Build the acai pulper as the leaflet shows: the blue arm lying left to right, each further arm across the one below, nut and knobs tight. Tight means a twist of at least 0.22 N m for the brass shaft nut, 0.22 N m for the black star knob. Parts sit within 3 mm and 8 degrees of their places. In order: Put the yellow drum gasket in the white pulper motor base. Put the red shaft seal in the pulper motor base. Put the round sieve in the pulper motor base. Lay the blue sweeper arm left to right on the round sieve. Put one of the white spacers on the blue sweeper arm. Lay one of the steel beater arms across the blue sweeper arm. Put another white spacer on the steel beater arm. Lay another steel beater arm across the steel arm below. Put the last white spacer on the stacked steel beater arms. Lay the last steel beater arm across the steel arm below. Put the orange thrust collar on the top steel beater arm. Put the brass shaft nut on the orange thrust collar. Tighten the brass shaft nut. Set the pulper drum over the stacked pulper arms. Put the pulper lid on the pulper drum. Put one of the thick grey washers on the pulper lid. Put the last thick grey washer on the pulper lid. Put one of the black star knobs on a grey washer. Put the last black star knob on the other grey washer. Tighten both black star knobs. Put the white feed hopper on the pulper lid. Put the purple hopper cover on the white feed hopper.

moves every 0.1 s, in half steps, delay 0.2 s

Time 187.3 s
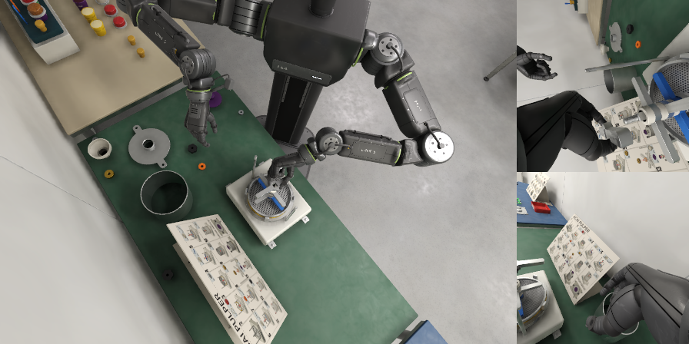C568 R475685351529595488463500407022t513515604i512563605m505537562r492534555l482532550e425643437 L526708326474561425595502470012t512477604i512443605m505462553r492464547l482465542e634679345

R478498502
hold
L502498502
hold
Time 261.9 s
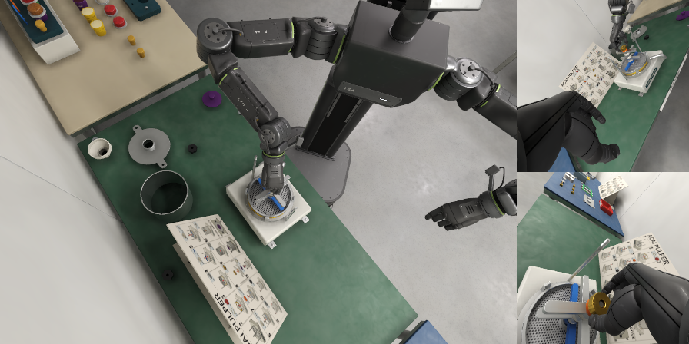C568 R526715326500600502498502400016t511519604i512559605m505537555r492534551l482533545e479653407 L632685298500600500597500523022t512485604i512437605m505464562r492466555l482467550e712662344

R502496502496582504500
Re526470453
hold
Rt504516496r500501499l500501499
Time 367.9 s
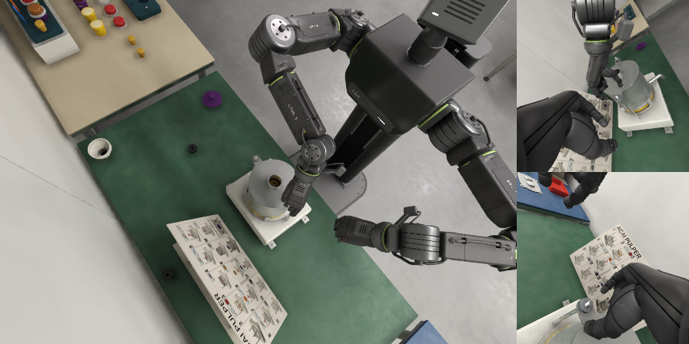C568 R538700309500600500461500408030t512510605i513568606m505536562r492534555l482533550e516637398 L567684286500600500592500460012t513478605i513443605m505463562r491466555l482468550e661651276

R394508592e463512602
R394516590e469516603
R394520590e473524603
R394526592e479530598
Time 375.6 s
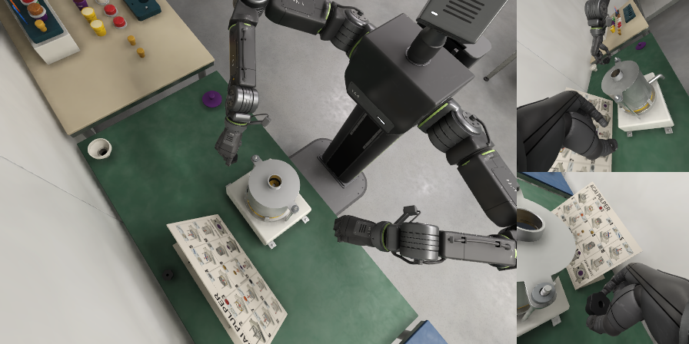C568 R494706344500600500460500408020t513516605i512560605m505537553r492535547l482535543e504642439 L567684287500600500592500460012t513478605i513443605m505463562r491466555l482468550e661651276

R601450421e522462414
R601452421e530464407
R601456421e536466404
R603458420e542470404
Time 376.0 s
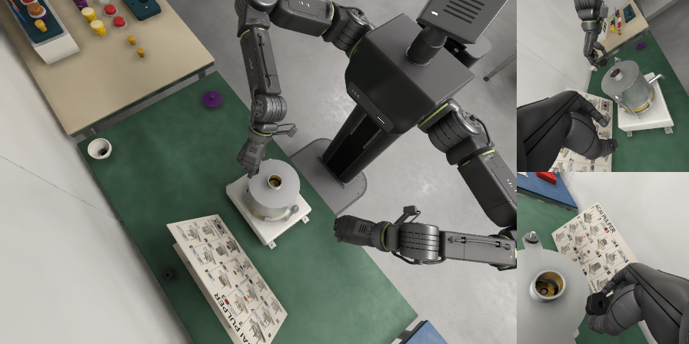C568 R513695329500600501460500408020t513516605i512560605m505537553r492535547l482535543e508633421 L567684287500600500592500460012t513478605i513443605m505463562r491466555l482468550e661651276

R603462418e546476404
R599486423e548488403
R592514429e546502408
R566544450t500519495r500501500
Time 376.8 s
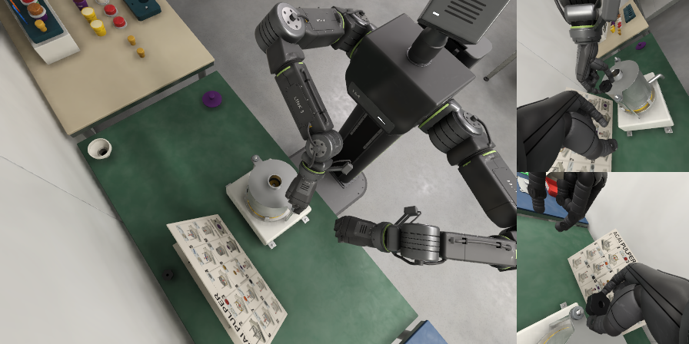C568 R541695306500600501460501408020t512517604i512560605m505537553r492536547l482535543e520631394 L567684286500600500592500460012t513478605i513443605m505463562r491466555l482468550e661651276

hold
hold
hold
hold
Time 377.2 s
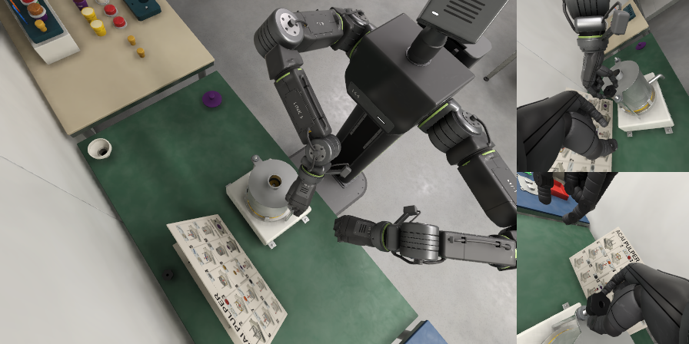C568 R541697306500600500460500408020t511517604i512560605m505537553r492536547l482535542e520632394 L567684287500600500592500460012t513478605i513443605m505463562r491466555l482468550e661651276

hold
R499500508
hold
hold
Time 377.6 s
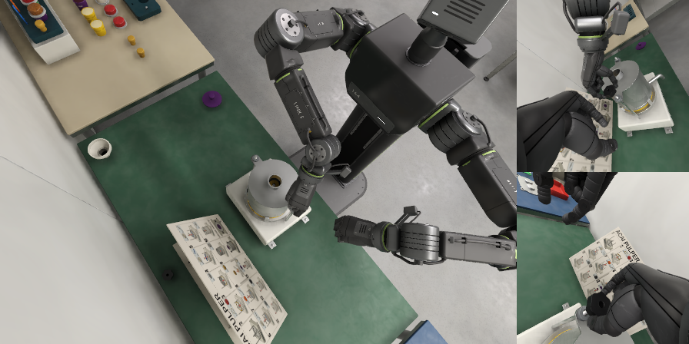C568 R541697306500600500461500408020t511517604i512560605m505537553r492536547l482535542e520632394 L567684287500600500592500460012t513478605i513443605m505463562r491466555l482468550e661651276

hold
hold
R502508504
R504520504
R504526504
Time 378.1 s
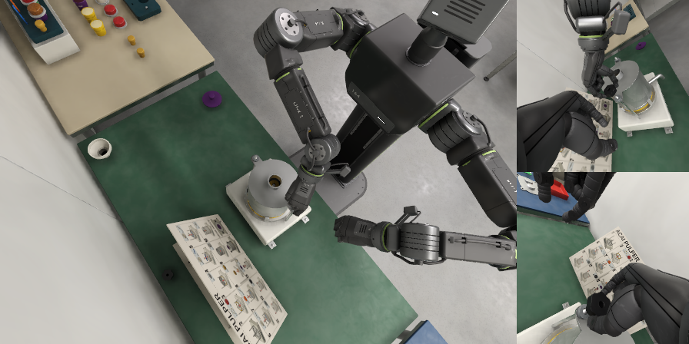C568 R541698306500600500460500408020t511517604i512560605m505537553r492536547l482535542e520632394 L567684287500600500592500460012t513478605i513443605m505463562r491466555l482468550e661651276

R502524504
R502516504
hold
hold
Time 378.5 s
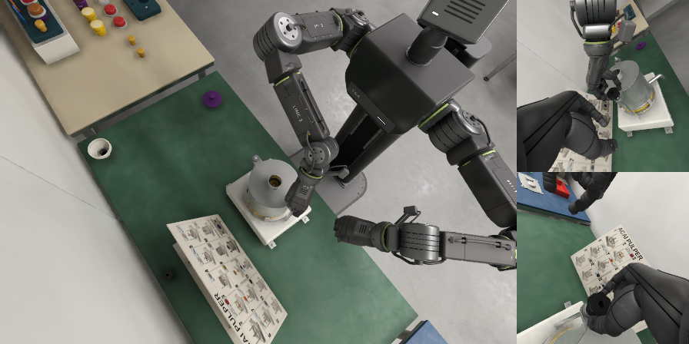C568 R541702306500600500460500408020t511517604i512560605m505537553r492536547l482535542e519634393 L567684287500600500592500460012t513478605i513443605m505463562r491466555l482468550e661651276

R502498504t503518496
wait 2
Rt502509498i502490498
Rt499500500i500500501
Rt500499500i500501500
Rt500498500i500501500
Rt500498500i500501499
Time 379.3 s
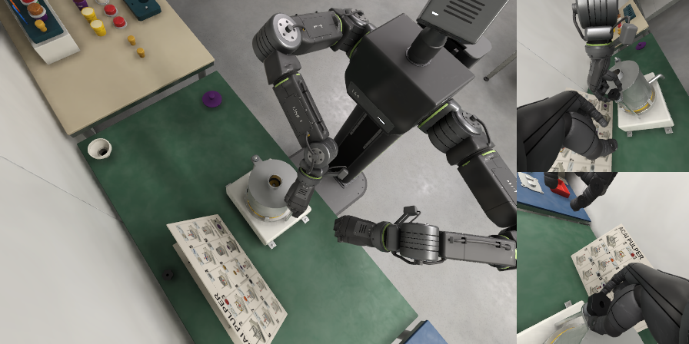C568 R541702306500600500460500408021t510516604i512563606m505537553r492536547l482535542e519635393 L567684287500600500592500460012t513478605i513443605m505463562r491466555l482468550e661651276

Rt500497500i500502500
Rt501495500i500505500m500499503r500500501l500499503
Rt502496500m500500505r500498505
Ri501502500m500500506r500499504l500498505
Rm500500505l500499502
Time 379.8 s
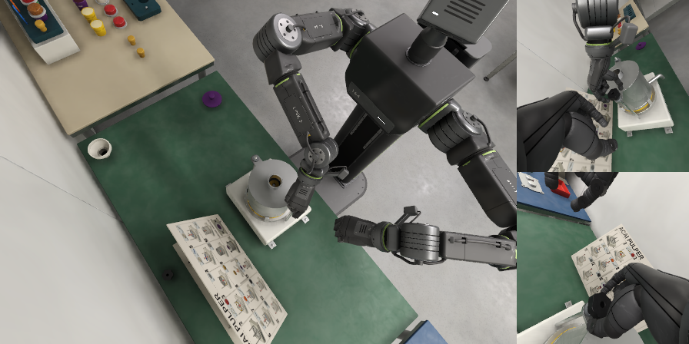C568 R542702306500600500461500408028t511511604i512568605m505537556r492535549l482534545e519635393 L567684287500600500592500460012t513478605i513443605m505463562r491466555l482468550e661651276

Rm500500504r500498503l500500501
Rm500500503r500498503l501500501
R500488504r500499503
R500468504l500500501e506482503
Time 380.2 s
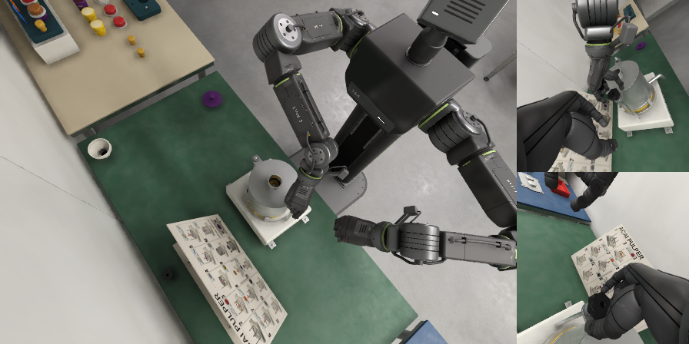C568 R541702306500600500460500408029t512511604i513568605m505537561r492533553l482533547e519635393 L567684287500600500592500460012t513478605i513443605m505463562r491466555l482468550e661651276

R500446502l500500501e509470509
R500428502r500501501l500500501
R500434502l500500501
R500458504t501500500l500500501
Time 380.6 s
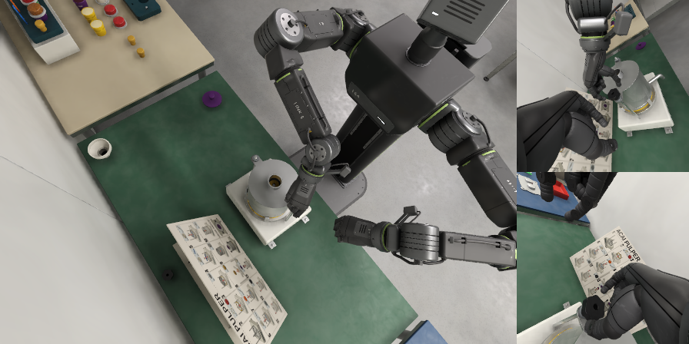C568 R541695306500600500460500408029t512511604i513568605m505537562r492533555l482533548e520630395 L567684287500600500592500460012t513478605i513443605m505463562r491466555l482468550e661651276

Rl500500501
hold
hold
hold
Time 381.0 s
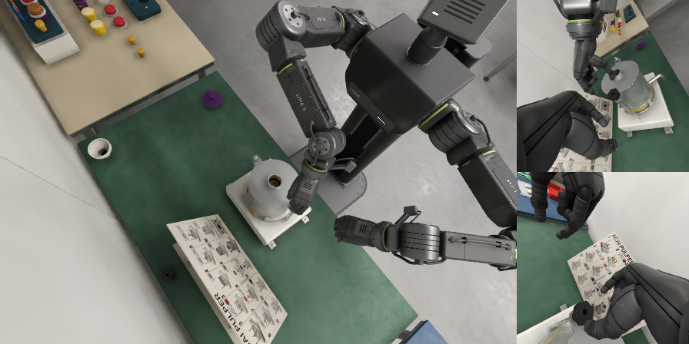C568 R541690306500600500461500408029t513510604i513568605m505537562r492534556l482533550e521628396 L567684287500600500592500460012t513478605i513443605m505463562r491466555l482468550e661651276

hold
B503497507
B509491518
B516483532
B522477544
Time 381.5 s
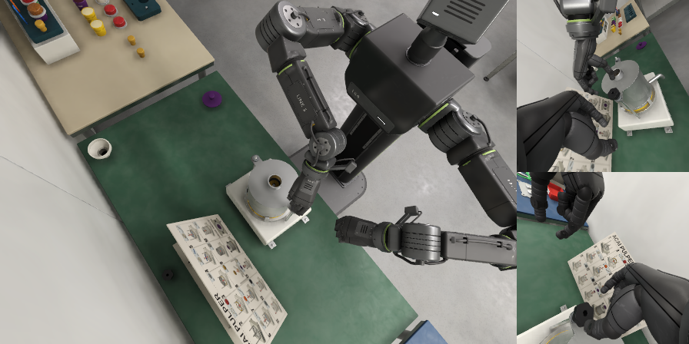C568 R542690305500600500462500408029t513510604i513568605m505537562r492534556l482533550e520628395 L568684286500600500592500462012t513478605i513443605m505463562r491466555l482468550e661651277

B528472554
B533469563
R502498502 B536466571
B538463575
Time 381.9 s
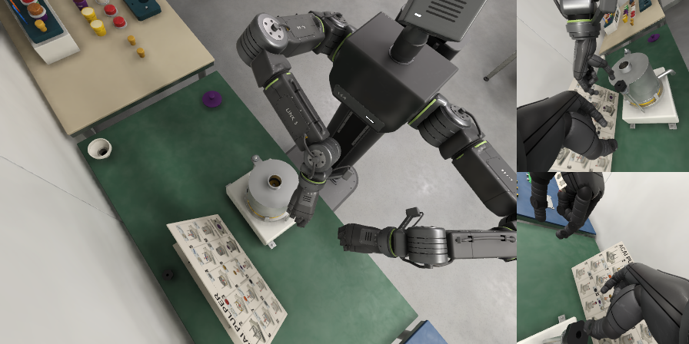C568 R541690297500600500475500403029t513510604i513568605m505537562r492534556l482533550e509629385 L570684281500600500597500475012t513478605i513443605m505463562r491466555l482468550e663651284

B540462577
B540463577
B538464574
B535466569
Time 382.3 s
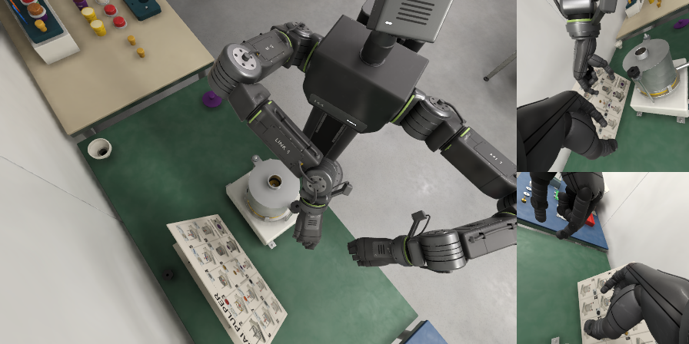C568 R544690283500600500497500400029t513510604i513568605m505537562r492534556l482533550e494628362 L576684274500600500600500497012t513478605i513443605m505463562r491466555l482468550e666651297

B532469562
B527474552
B521479541
B514485529
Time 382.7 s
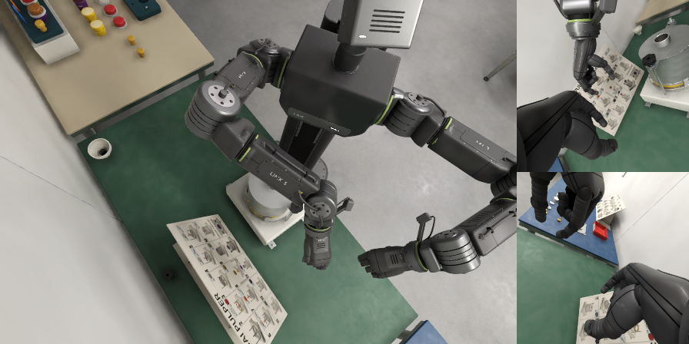C568 R550690270500600500518500402029t513510604i513568605m505537562r492534556l482533550e483628333 L582684268500600500598500518012t513478605i513443605m505463562r491466555l482468550e666651312

B508492516
hold
hold
hold
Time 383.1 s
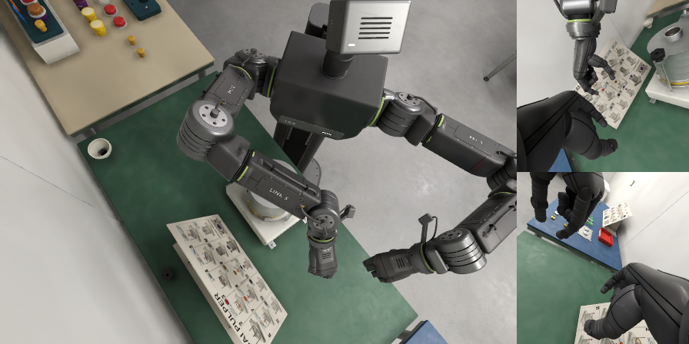C568 R552690267500600500524500403029t513510604i513568605m505537562r492534556l482533550e481628326 L584684267500600500597500524012t513478605i513443605m505463562r491466555l482468550e666651316

hold
hold
hold
hold
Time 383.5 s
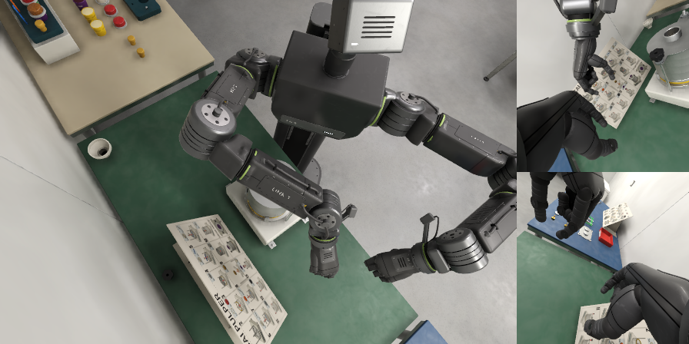C568 R552690267500600500524500403029t513510604i513568605m505537562r492534556l482533550e481628326 L584684267500600500597500524012t513478605i513443605m505463562r491466555l482468550e665651315

hold
R492484503
R480472504
R456468504
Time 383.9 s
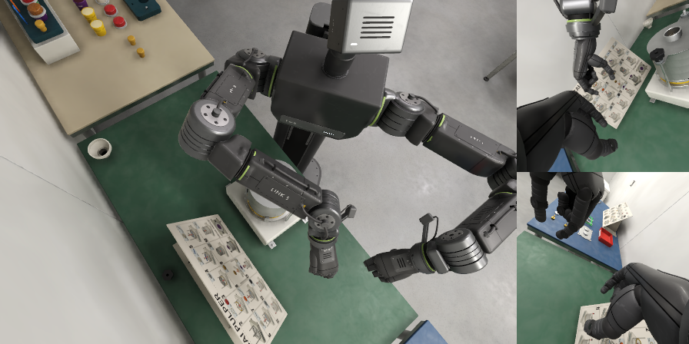C568 R552690267500600500524500403029t513510604i513568605m505537562r492534556l482533550e481628326 L584684267500600500597500524012t513478605i513443605m505463562r491466555l482468550e665651315

R434474506
R412484508498496502500
R400494509497490506500e427502539
R394502509497486508500
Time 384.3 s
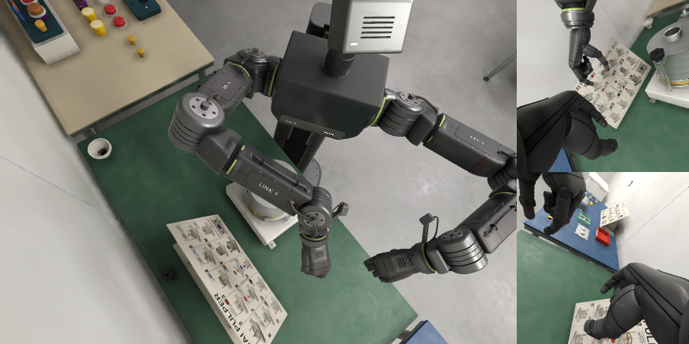C568 R542685268500600500524500403029t513510604i513568605m505537562r492534556l482533550e473627330 L584684267500600500597500524012t513478605i513443605m505463562r491466555l482468550e665651315

R392506508497486510500
R392508508497486510500
R392508508495486510500e432518548
R392508508495484509500e434518552
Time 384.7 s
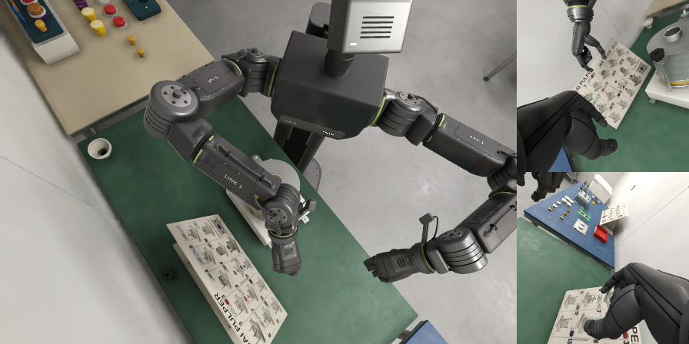C568 R526686268495600497531499405029t513510604i513568605m505537562r492534556l482533550e463628336 L584684267500600500597500524012t513478605i513443605m505463562r491466555l482468550e665651315

R392508510495484509500
R392506510495486509500
R390508510497486510500
R390508508497486510500
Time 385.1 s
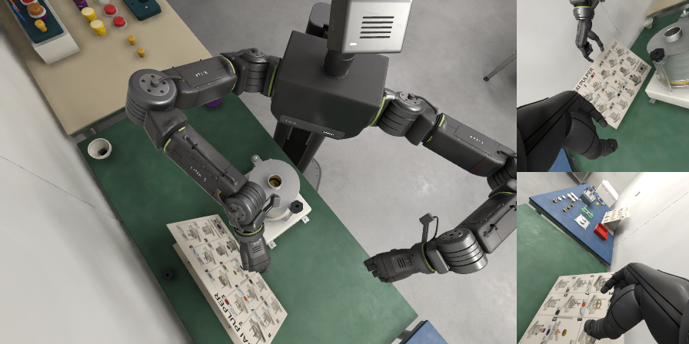C568 R508687269491599493540497408029t513510604i513568605m505537562r492534556l482533550e451632345 L584684267500600500597500524012t513478605i513443605m505463562r491466555l482468550e665651316

R392508508495486510500
R392508508495486510500e460528550
R392508510495486510500e466522549
R392506510495484510500
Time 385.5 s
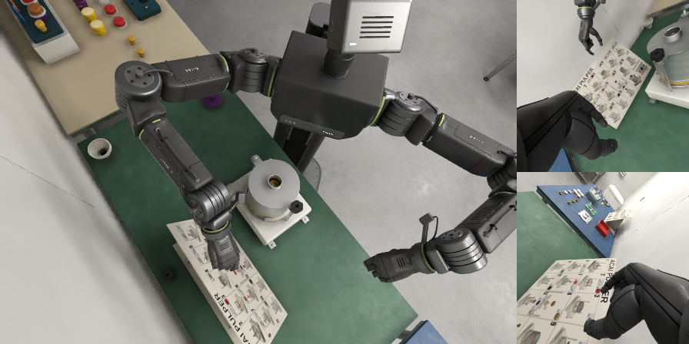C568 R489689270486598489548498412029t513510604i513568605m505537562r492534556l482533550e442637354 L584684267500600500597500524012t513478605i513443605m505463562r491466555l482468550e665651316

R392506508495484510500
R392508508495484509500
R392508508495486509500
R392508508495486510500
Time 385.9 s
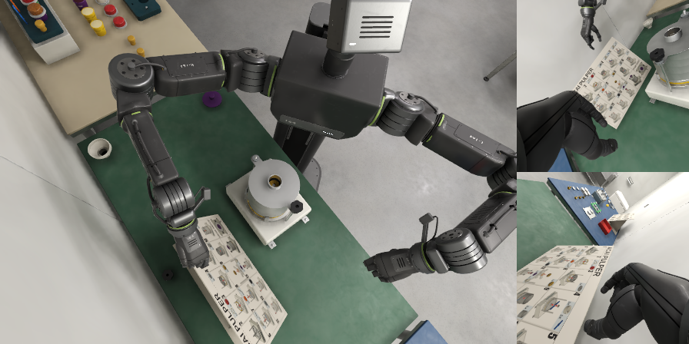C568 R470690271481597485556498417029t513510604i513568605m505537562r492534556l482533550e436642363 L584684267500600500597500524012t513478605i513443605m505463562r491466555l482468550e665651316

R392508508495486510500e486522527
R394516509495486510500e490520519
R398524509495486510500
R406542508497488508500
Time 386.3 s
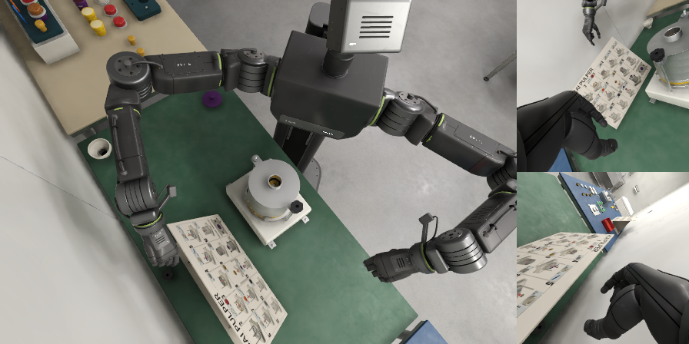C568 R452692272478596480563499422029t513510604i513568605m505537562r492534556l482533550e432647369 L584684267500600500597500524012t513478605i513443605m505463562r491466555l482468550e665651315

R418560505
R438580506
R460594504
R480602504498500502500
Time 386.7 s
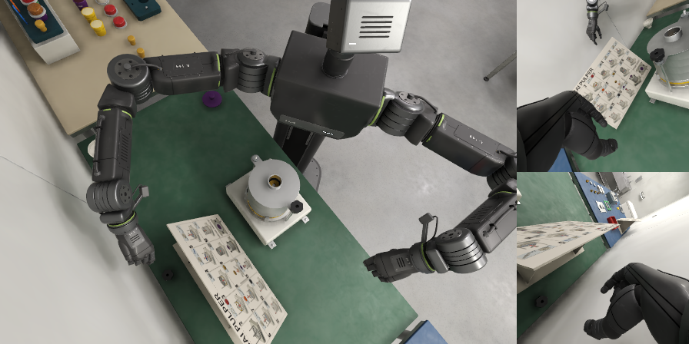C568 R435701272476594477568500427029t513510604i513568605m505537562r492534556l482533550e430653372 L584684267500600500597500524012t513478605i513443605m505463562r491466555l482468550e665652315

R492606503e503534484
R498606502
R500606504
R500606504
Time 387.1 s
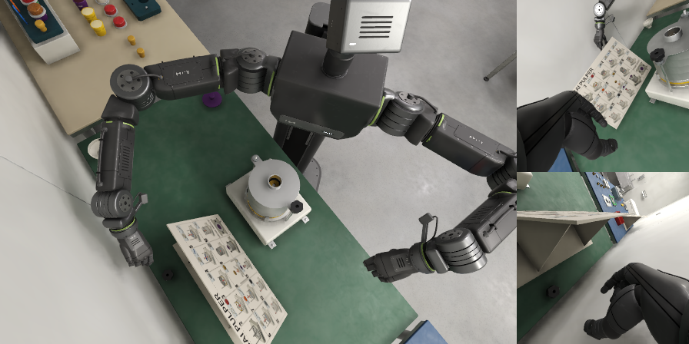C568 R432717272475594477568500427029t513510604i513568605m505537562r492534556l482533550e430658371 L584684267500600500597500524012t513478605i513443605m505463562r491466555l482468550e665651315

R502608504
R502606502
R504606500e517552468
R513596489
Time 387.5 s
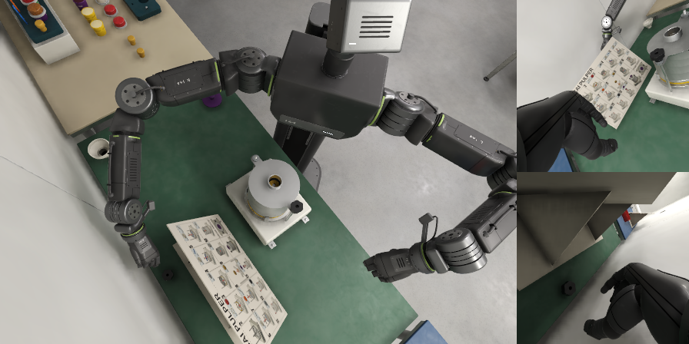C568 R432736272475594477568500427029t513510604i513568605m505537562r492534556l482533550e431666367 L584684267500600500597500524012t513478605i513443605m505463562r491466555l482468550e665651315

R522582476
R535552461
R542524450
R542504450
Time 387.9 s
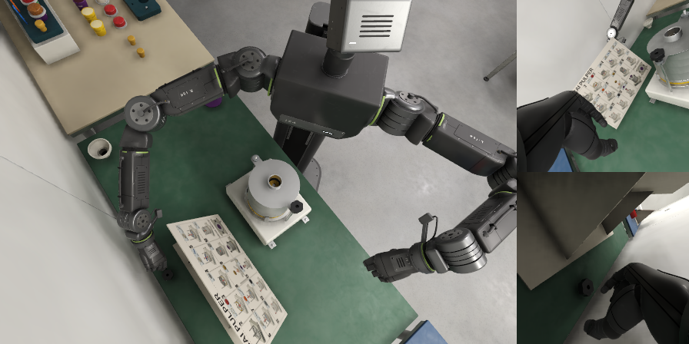C568 R434752270475594477568500427029t513510604i513568605m505537562r492534556l482533550e435675362 L584684267500600500597500524012t513478605i513443605m505463562r491466555l482468550e665651316

R534498459
R522496474
hold
hold
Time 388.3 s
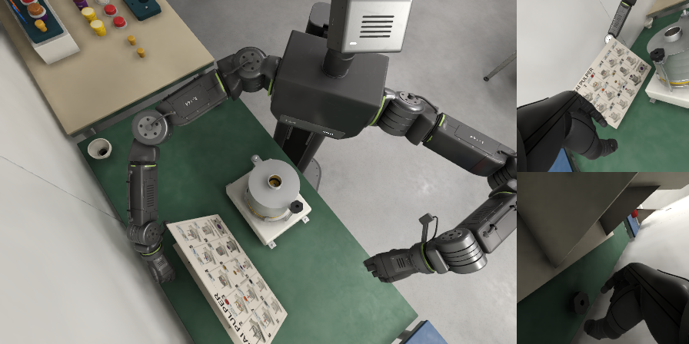C568 R440754262475594477568500426029t513510604i513568605m505537562r492534556l482533550e440678353 L584684267500600500597500524012t513478605i513443605m505463562r491466555l482468550e665651316

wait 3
R502498502
R504498502
hold
hold
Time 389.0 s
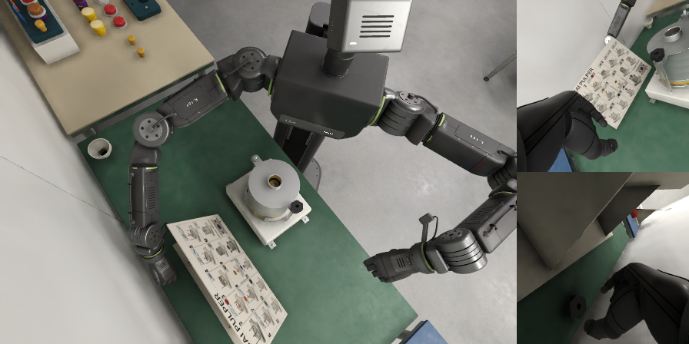C568 R441754260475594477568500426029t513510604i513568605m505537562r492534556l482533550e441678352 L584684267500600500597500524012t513478605i513443605m505463562r491466555l482468550e666651316

hold
R500510504
R500522504
R500532504
R500536504
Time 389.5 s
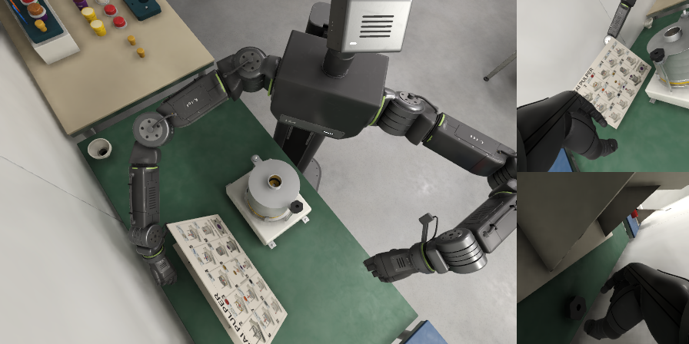C568 R441755261475594477568500426029t513510604i513568605m505537562r492534556l482533550e441679352 L584684267500600500597500524012t513478605i513443605m505463562r491466555l482468550e666651316

R500536504
R498536504
R500530502
R500524502e513516489
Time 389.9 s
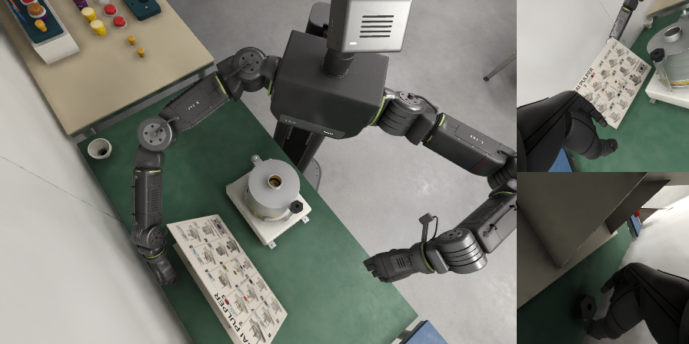C568 R441761261475594477568500426029t513510604i513568605m505537562r492534556l482533550e443684351 L584684267500600500597500524012t513478605i513443605m505463562r491466555l482468550e666651316

R500514502500500500500
hold
hold
hold
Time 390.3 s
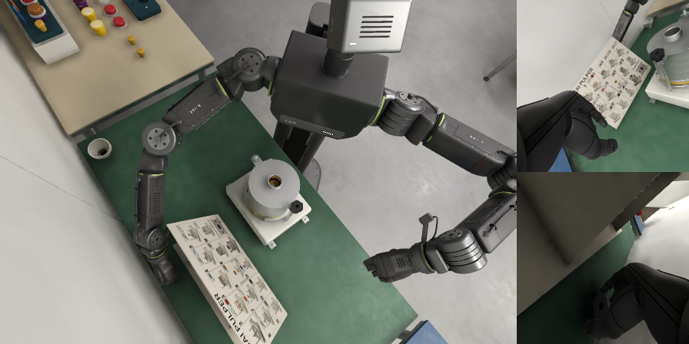C568 R441765261475594477568500426029t513510604i513568605m505537562r492534556l482533550e444686350 L584684267500600500597500524012t513478605i513443605m505463562r491466555l482468550e665651316

Rt500503500i500497500
Rt500505500i500495500
Rt500505500i500495500
Rt500504500i500495500
Rt500504500i500495500
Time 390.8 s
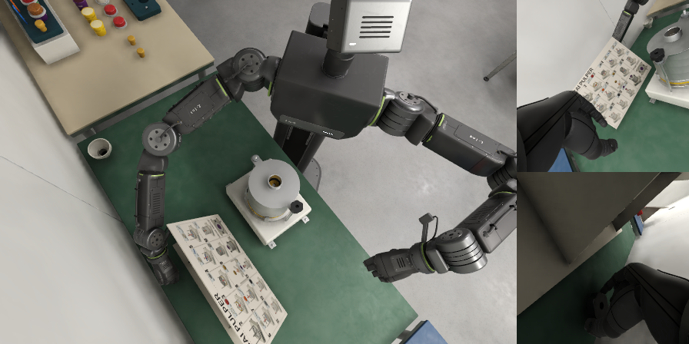C568 R441765261475594477568500427024t513514604i513564605m505537562r492534556l482533550e445686350 L584684267500600500597500524012t513478605i513443605m505463562r491466555l482468550e665651316

Rt500499500i500499500
Rt500506499i501493498r500500499
Rt501513498i502487497m500500497r500500497l501500498
Rt501519496i502482495
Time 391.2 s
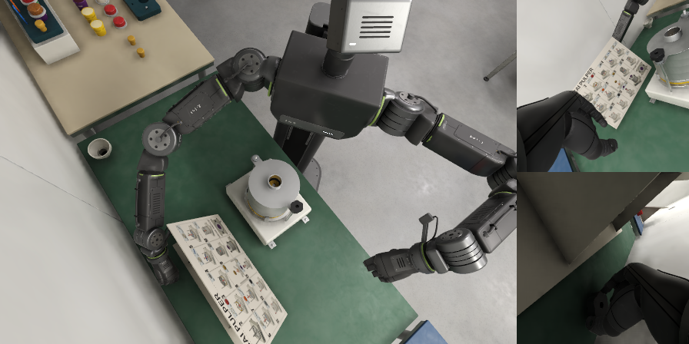C568 R441765261475594477568500427022t513515604i513562605m505537562r492534555l482533550e445686350 L584684267500600500597500524012t513478605i513443605m505463562r491466555l482468550e665651316

Ri501484496
Rt501518496i501483496m500500497r500500498l500500498
Rr500500498
R500496504m500500497r500500498l500500498
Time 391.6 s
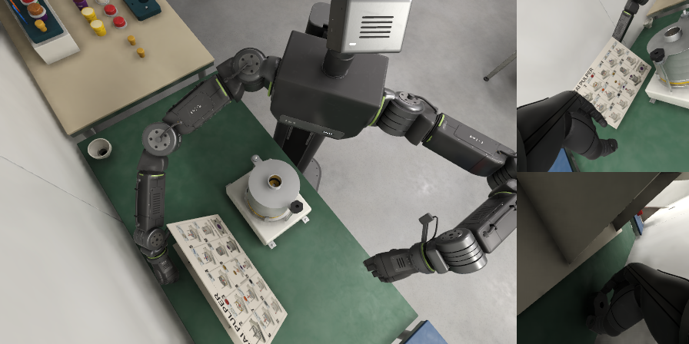C568 R441765261475594477568500427020t513516604i513561605m505537559r492534553l482533548e445686350 L584684267500600500597500524012t513478605i513443605m505463562r491466555l482468550e665651316

R500482504m500500497r500500498l500501498
R497468508
R486462521m500500498r500500498l500501498
R474464541
